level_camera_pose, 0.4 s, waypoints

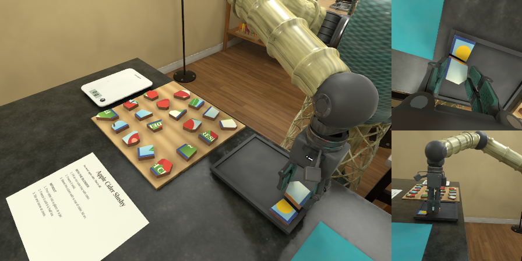R 229 448 302, 0 100 -1, -68 1 73, 50. Camera 505, 0 68 73, 100 0 0
R557612325500600499432501573050

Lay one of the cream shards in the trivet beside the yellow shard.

R557613326500600499433500574047
